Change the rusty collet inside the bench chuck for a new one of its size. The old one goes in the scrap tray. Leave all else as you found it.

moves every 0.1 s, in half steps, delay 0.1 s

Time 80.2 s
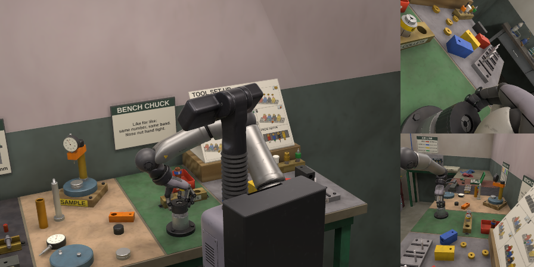C520 R476695630499600501596501529044t512511604i521567605m505568605r492536547e524626623

R497504497500630500500
R497504497500630500500e509518527
R497504497500632500500e535530549
R496504498500632500500e563544570
R496504498499632499500e585556576
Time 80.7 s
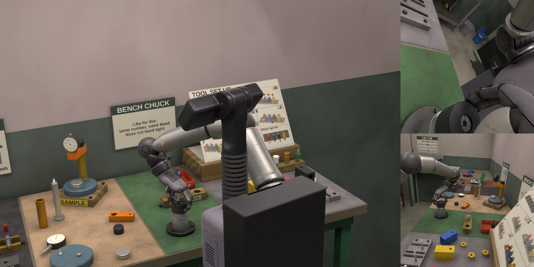C520 R476695630500600501575501433044t514511605i521568605m505567605r492536547e523631628

R496504498497632500500e602560571
R496504498499632501500e616562559
R497504497500632500500e622562545
R499504499500632500500e621560529
R497504500499632501500
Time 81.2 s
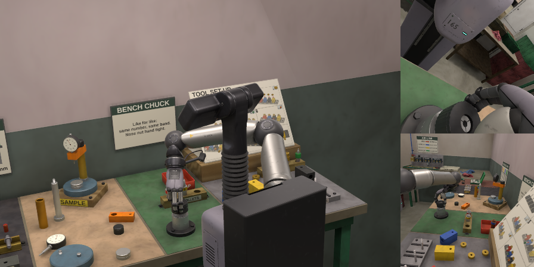C520 R476695630500600501481501402044t514511605i521567605m505567604r492536547e546643642

R497504500499632501500e604502482
R497504497499632501500
R497504497499630501500e566438438
R497504497499612501500t501535490
R496504496499590501500e507402414
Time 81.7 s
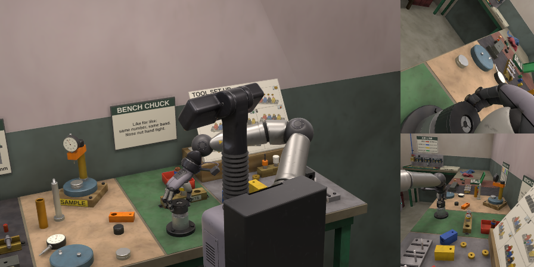C520 R476695630500600501406501465044t514510605i521567605m505567604r492536547e568642637

R497504497499560501500e487412422
R497502500500532500500t504534490i497485497m500484496
hold
Rt505533491m500485497
hold
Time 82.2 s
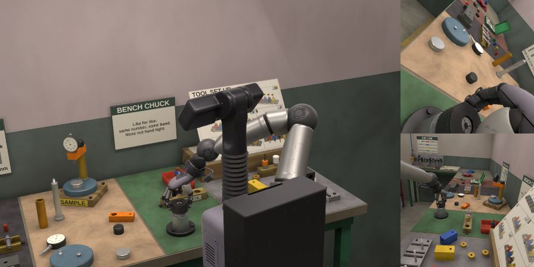C520 R475695630500600500400500498045t511510604i521566605m505567604r492536547e568627624

R499504501t504530493i498487498m500486497
Rt502514498i499494499m500494499
R497504500499498499500t500499500i500501500m500500499
R499504499499480499500t499498500i500502500m500502500
R499504499500452500500t499497500i500503500m500503500
R499504499500418500500t500497500i500504500m500504500
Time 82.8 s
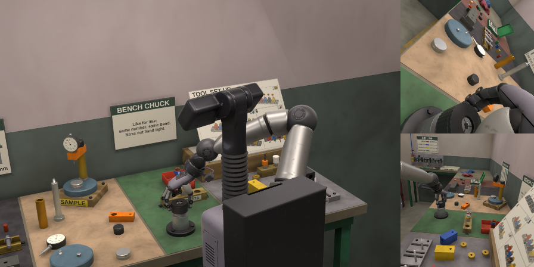C520 R475696630500600500400500491050t511507604i521568605m505569605r492536547e568628625

R499500501500392500500t500491499i500509500m500509500r500499503
R499498501500376500500t501493500m500507500r500499504
R497498500500370500500t501496500i499505500r500500505
R497498497499368501500t501500500i499501500r500499505
R499500496500368500500t501502500r500499504
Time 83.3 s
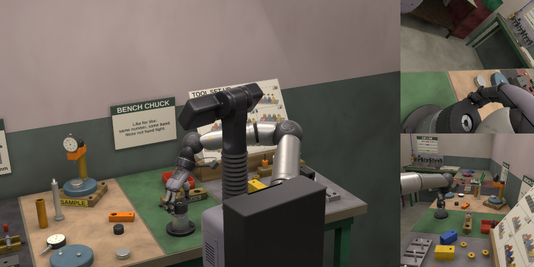C520 R475696630500600501444501417066t512499604i520577605m505577605r492535551e561645641

R500500497500368500500r500499503
R500500497500368500500
R500498497499370499500r500500501
R500498497500370497500
R499498499501370499500
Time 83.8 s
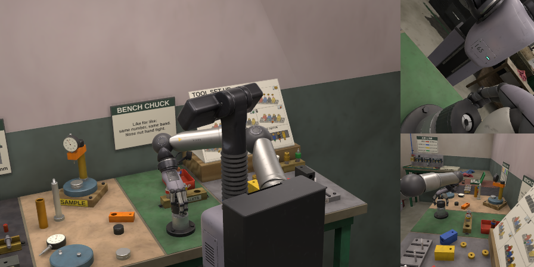C520 R475696630499600500543500410064t513501604i520577605m505577605r492534555e538649645

R497498497500368500500e435470465
R500498497500370500500e449438449
R500498497501370499500e467416432
R502498496501370499500e484410424
R501498499500368500500e500408418
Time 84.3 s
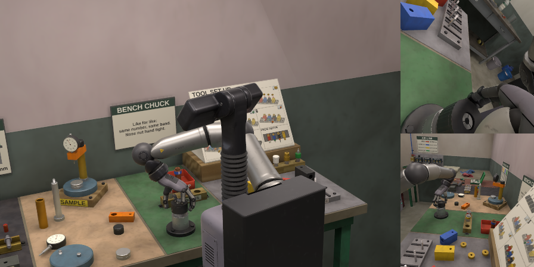C520 R475696630499600501600501491064t513501604i520577605m505577605r492534555e523640636

R501498499499368499500e520426437
R503498500499368499500
R501498499499370499500
R500498500500370500500
R499498499500370500500
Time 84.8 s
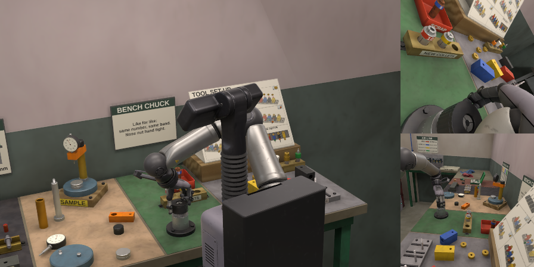C520 R475696630500600500558500582064t513501604i520577605m505577605r492534555e529626625

R499498499500370500500
R500500497500370500500
R500500497500370500500
R500500497500370500500
R499498499500370500500
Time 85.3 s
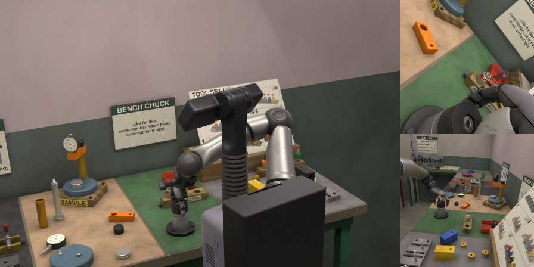C520 R475696630500600500459500591064t513501604i520577605m505577605r492534555e552631633

R500498500500370500500
R500498500501372501500
R499498501501384501500e547578524
R497498500501402501500
R497500500501430501500
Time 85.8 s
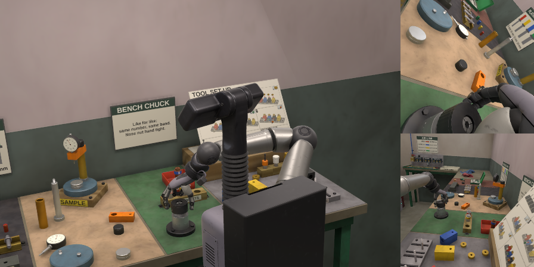C520 R476695630500600500401500517064t513501604i520577605m505577605r492534555e572649640

hold
R499500499500486500500
hold
hold
Rt500503500i500499500m500499500
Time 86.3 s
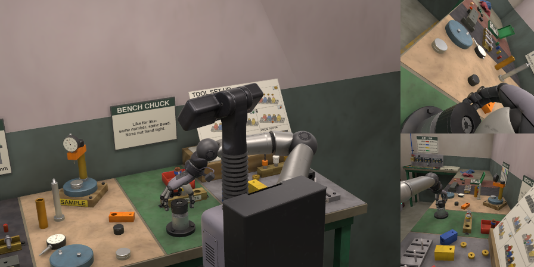C520 R475695630500600500400500493064t513501604i520577605m505577605r492534555e572654642

R499498499500502500500t500511500i500491500m500490500
R499498499500508500500t500514500i500488500m500488500
R499500499500530500500t500512500i500488500m500488500
R499500499501558499500t500504500i500501500m500501500
R499500499501588499500t502521497i499494499m500494498r500500499
R499500499500610500500t505537490i498485498m499486496r500500497
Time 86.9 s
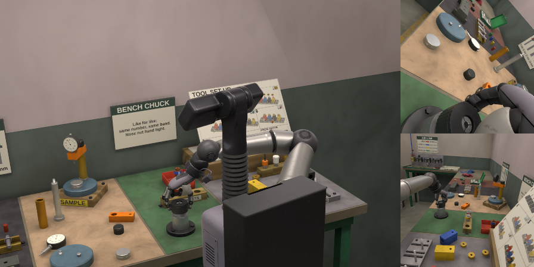C520 R475695630500600500401500511048t511508604i520568605m506568605r492534555e572652641

R497498497501622501500t506543485i498480496m499481494
R496498498501630501500i498480496
R496498498503632500500t507544482i498475494m500477493r500500498e391422468
R497498500503632500500r500500498
R497498500503632500500t508542484i498476495r500500498
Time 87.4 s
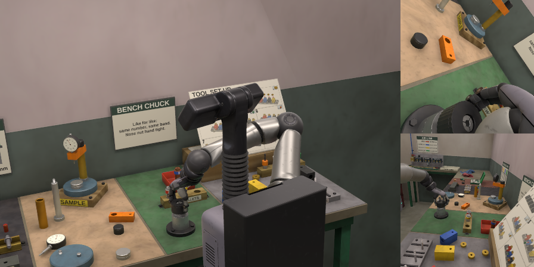C520 R476696630500600499450501586044t510512604i520569605m505569604r492534552e557635635

R497498500503632500500t508539486i498478496m499479495r500500498
R497498500501634499500t507536489i498482497m499483496r500500498
R497498500500632500500t506532491i498484497m499485496r500501498
R497498500500632500500t506528493i498486498m500487497e418494468
R499498499501632499500t505525494i498487498r500501499e429494465
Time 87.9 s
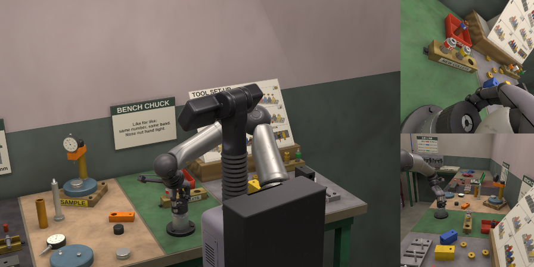C520 R476696630500600500549500587044t511511605i521568605m505568605r492534549e533627627

R499498499501632499500t505524495m500488497r500501499
R497498500500632500500t505527494i498486498
R497498500500632500500t505533491i498483497m499484496
R497498500500632500500t505537488i498480496m500482495
R499498499500632500500t505540486i498479496m500481494e509518527
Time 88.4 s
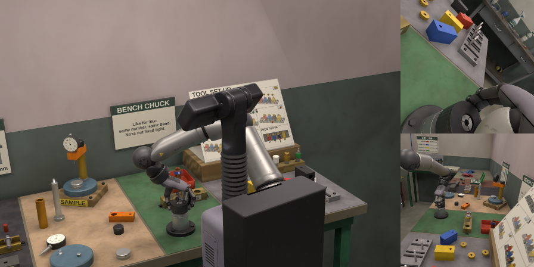C520 R476696630500600501600500502045t513511604i520568605m505568605r492536547e521628624

R499498499499632501500m500480494e538530549
R499498499499632501500e564544569
R499498499497632500500t505539487m500481494e587554575
R499498499497632500500t504537488i498480496m500482495e602560571
R500498497497632500500t504535489i498481496m500483495e616560559
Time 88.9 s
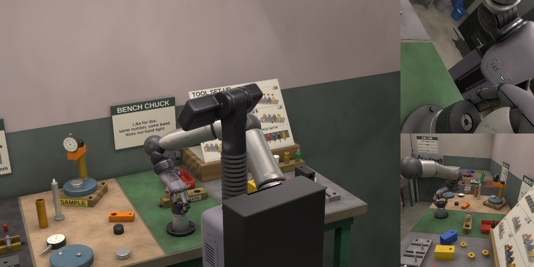C520 R475696630500600501552501415044t513512604i520569605m505568605r492536547e530636635

R500498497500632500500t503533490i498482497m500484496e620560543
R500498497500632500500t503532491m500485496e618544521
R500496497500632500500i499483497
R499496496499632501500t503531491
R499496496499632501500t503531492i499484497
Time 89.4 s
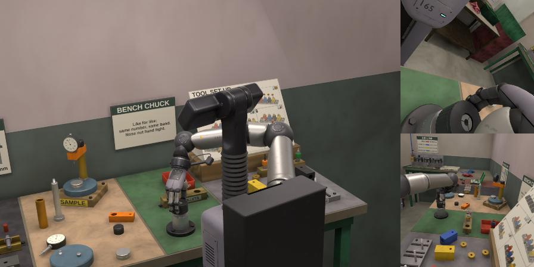C520 R475696630500600501453501412045t513511605i520568605m505568605r492536547e557646643

R499498496499630501500m499486496
R499496496499614501500t503531492
R497496494500594500500e506408415
R497496497500560500500e491426432
Rt505533491m500486496
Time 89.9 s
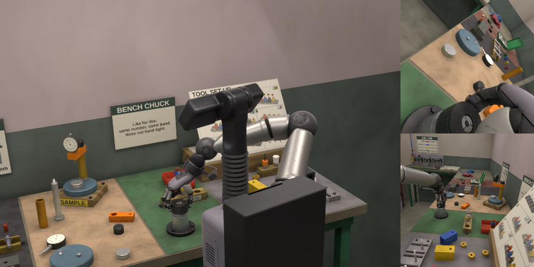C520 R476696630500600500401500486045t511510604i520567605m505567605r492536547e569632629

hold
hold
Rt506527494i499487498m500488497
R496496498501494499500t502511499i499495500m500495499
R496496498501470499500t500499500i500501500m500501500
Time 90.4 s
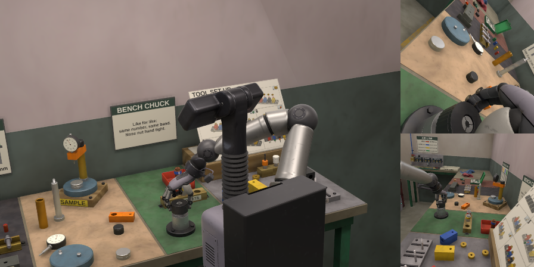C520 R476696630500600500400500499045t511510604i520567605m505568605r492536547e568627624

R499496499500442500500t500498500i500502500m500502500
R500498500500410500500t499498500i500504500m500504500
R500500503500386500500t499498500i500505500m500504500
R499500501500372500500t500490499i500510500m500510500r500499503
R497500500500368500500t501493499i500506500m501507500r500499504
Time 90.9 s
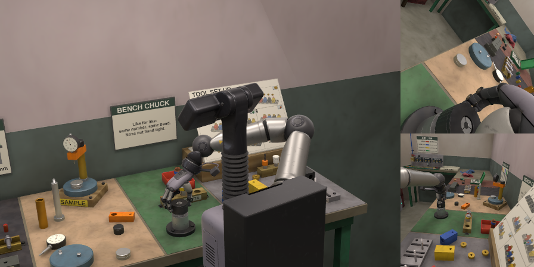C520 R476695630500600501413501451053t511506605i520571605m504571605r492536547e567640637

R497500497500368500500t502496500m501504500r500499505
R499500496500368500500t502501500r500499505
R499498496500368500500r500499504
R500498497500370500500
R499498499499370499500
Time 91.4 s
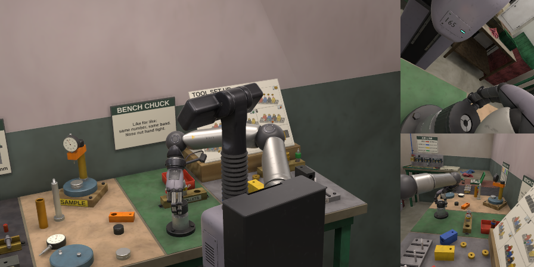C520 R475696630500600501499501400064t513501604i520577605m505577605r492534554e545648645

R499500499499370499500
R500500497501368499500e424492478
R500498497501368499500e439460461
R500498497501370499500e455430443
R500498497500370500500e471412431
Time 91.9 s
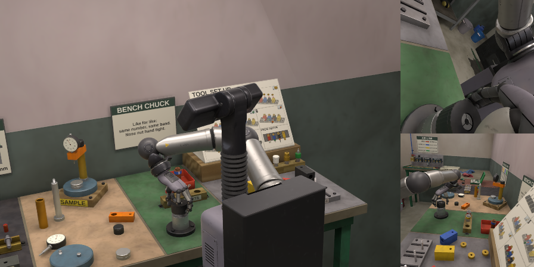C520 R475696630500600500586501449064t513501604i520577605m505577605r492534555e526647641

R500498497500370500500e488408423
R501498499500370500500e507412422
R501498499500368500500e526434446
R501498499500368497500
R501498499499368499500
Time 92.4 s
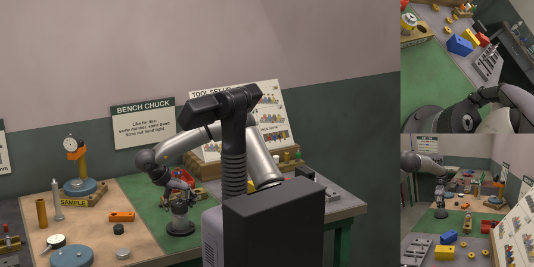C520 R475696630499600500588500547064t513501604i520577605m505577605r492534555e525628625

R500498500500370500500
R499498499500370500500
R499498499500370500500
R500500497500370500500
R500500497500370500500
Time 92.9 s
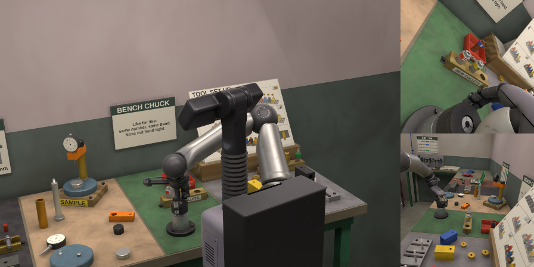C520 R475695630500600500503500600064t513501604i520577605m505577605r492534555e543627630

R500500497500370500500
R499498499500370500500
R500498500500372500500
R500498500501374501500e567586525
R499500501501388501500
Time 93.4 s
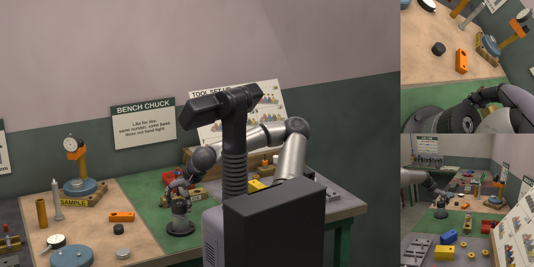C520 R475695630501600499416501554064t513501604i520577605m505577605r492534555e567643638

R496498501501408501500
R497498500501442501500
R499498499501472501500
hold
hold
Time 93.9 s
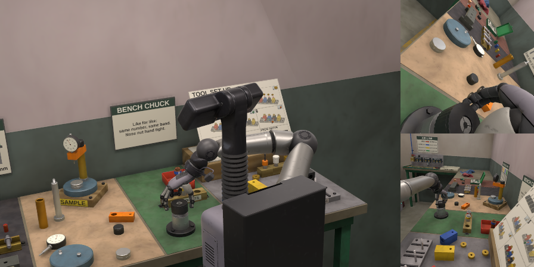C520 R475695630499600500400499495064t513501604i520577605m505577605r492534555e572653642

hold
Rt500510500i500493500m500492500
R499500499500506500500t500514500i500488500m500488500
R499500499500530500500t500513500i500488500m500488500
R497500497499558499500t500503500i500501500m499500500
R497500497500588497500t502518498i499496500m500495499r500500499e482456487
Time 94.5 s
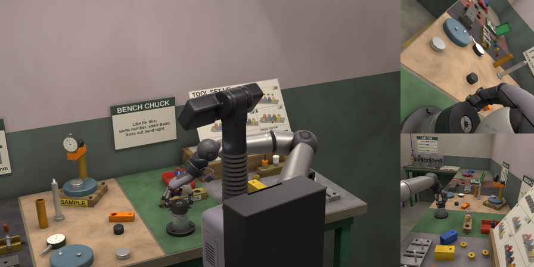C520 R476695630499600500400499500047t512509604i520568605m505569605r492534555e573653641

R497500497501610499500t504534491i498487498m500487496r500500498
R497500497501624501500t506543485i498480496m500481494
R496498498501630501500i498480496m499480494r500500498
R496498498501632501500t507544483i498476495m499476493r500500498
R496498501503632500500r500500498
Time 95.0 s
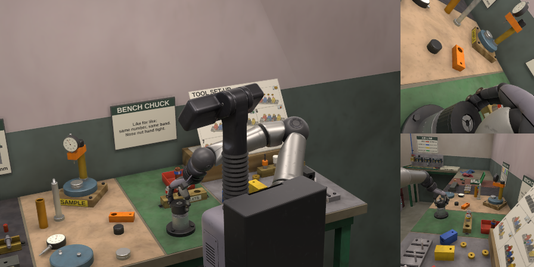C520 R476696630500600499433501574044t510512604i520569605m505569605r492534553e562639637

R497498500503632500500t508543483m500477493r500500498
R497498500501632499500t507540486i499479496m500480494r500500498
R497498500501632499500t507536488i499482496m500483495r500500498
R497498500501632499500t506533491i499484497m500484496r500500498
R499500499501632499500t505530492i498486497m500486496r500501498
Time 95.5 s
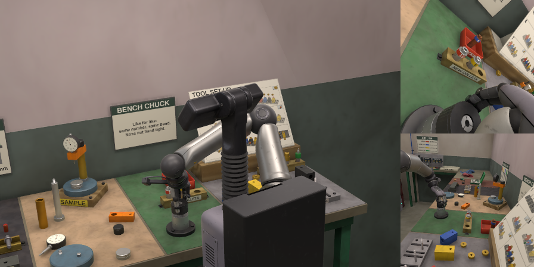C520 R476696630500600499530501595044t511511604i520568605m505568605r492534550e537627628

R499500499501632499500t505528493i498486498m500487497e429498471
R499500499501632499500t505527494i499487498
R499498499500632500500t504529493i499486498r500501499
R499498499500632500500t504533490i499483497m500484495
R497498500500632500500t504536489i498481497m500482495
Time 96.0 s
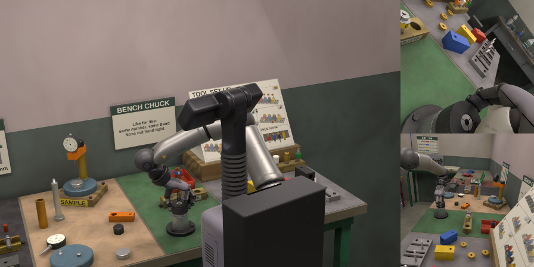C520 R475696630499600500597500522045t513511604i520569605m505568605r492535548e522627623

R499498499499632499500t505538487i498480496m500481494r499501499
R499498499500632500500t505539487i498479496m500480494e533524541
R499498499500632500500e562538563
R499498499500630500500e585550573
R500500500499630499500t503537487i498480496m499481494e601556570
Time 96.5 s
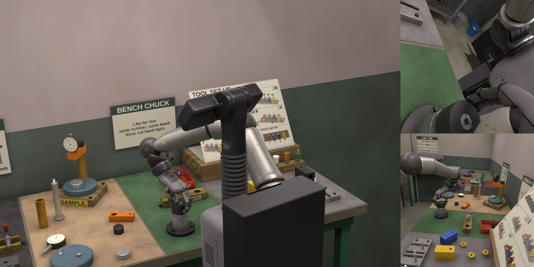C520 R475696630499600501568501427044t514512604i520569605m505568605r491536546e526632631

R500500497499632499500t503536489i498481497m499482495e613558559
R500500497499632499500t503535489m500483495e622560545
R500498497500632500500t503534490i498482497e621550527
R500498497499632501500t503533490m500484495
R499498496499632501500t503532491i498483497m499484496
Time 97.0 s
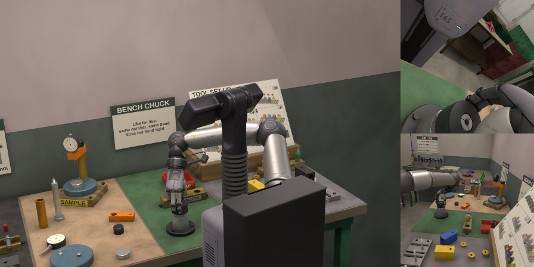C520 R475696630500600501472501404045t513511604i520568605m505568605r491536546e551645643

R499500496499632501500m499485496
R497498494499628501500i498484497
R496498496499614501500
R496498496499594501500
R497498497500560500500e492430433
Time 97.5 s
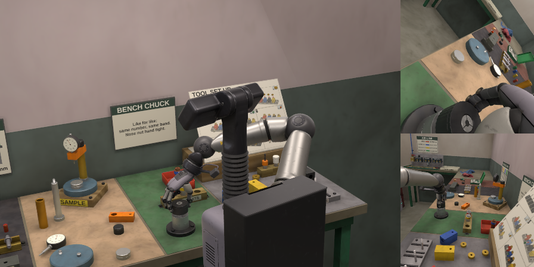C520 R476696630500600501404500473045t512511604i519568605m504568605r491536546e569635632

R496498498500528500500
hold
hold
Rt504527494i499488498m501488497
R496498498501494499500t501511499i500495500m500495499
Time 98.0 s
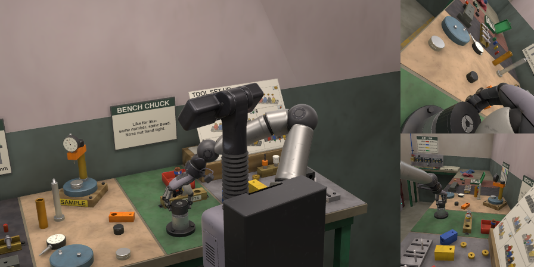C520 R476696630500600500400500499045t511511604i519568605m504568605r491536546e568627624

R496498498501470499500t500499500i500501500m500501500
R497498497500442500500t500498500i500502500m500502500
R499500499500408500500t500498500i500504500m500504500
R500500503500386500500t499498500i500505500m500504500
R497500503500372500500t500490499i500510500m500510500r500499504
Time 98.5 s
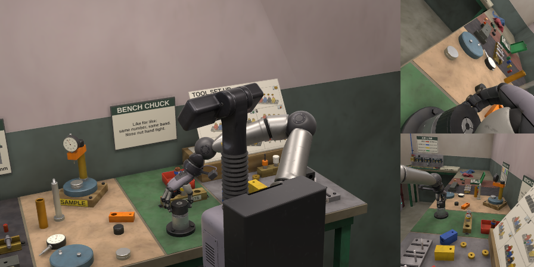C520 R476696630500600500405501468051t512507604i519570605m504570605r491536546e568636633

R497500500499368501500t501492500i500506500m501507500
R497500497499368501500t501496500m501504500r500500505
R499498496499368501500r500499505
R500498497500368500500t501502500
R499500499500368500500i501500500r501499503
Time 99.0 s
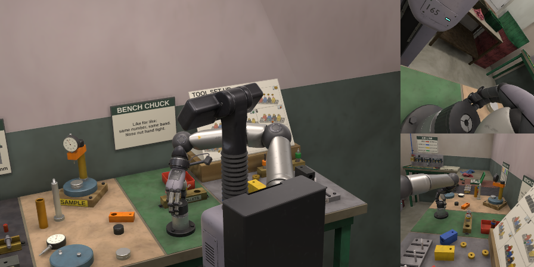C520 R475696630500600500478500402066t512500604i519578605m505578605r491535552e550648644

R499500499501370499500
R500498497501370499500
R500498497501370499500e426490476
R499498496500370500500e439462461
R499498496500370500500e454432445
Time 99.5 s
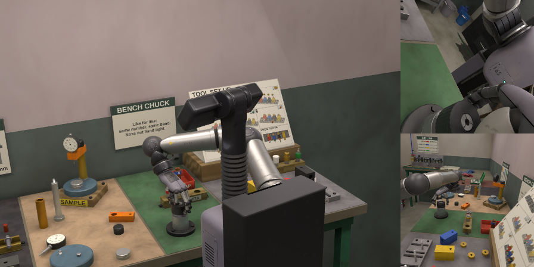C520 R475696630499600500573501432064t513501604i520577605m505578605r492534555e529649643

R500498497501370499500e471412431
R501498499501368499500e487406422
R501498499500368500500e505412421
R501498499499368499500e526434446
R501498499500370497500
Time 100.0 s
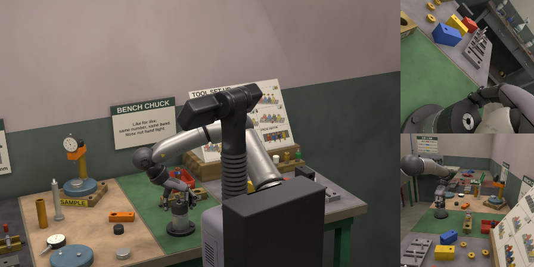C520 R475696630499600501596501528064t513501604i520577605m505578605r492534555e523631628

R500498500499370499500
R500500500500370500500
R501500499500370500500
R500498497500370500500
R500498497500370500500
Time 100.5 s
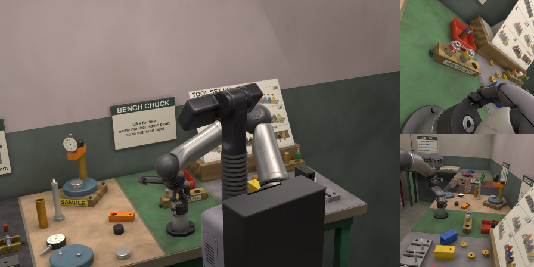C520 R475696630500600500524500597064t513501604i520577605m505578605r492534555e538626628

R499498499500368500500
R499500499500368500500
R499500499500370500500
R500498500500372500500
R500498500501376501500e567586525
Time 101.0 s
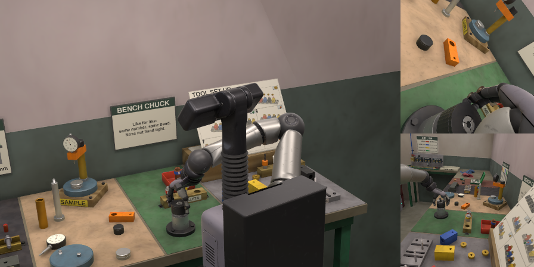C520 R475696630500600499428501570064t513501604i520577605m505578605r492534555e563639637

R499498501501390501500
R497500500501408501500
R497498500501440501500
hold
hold
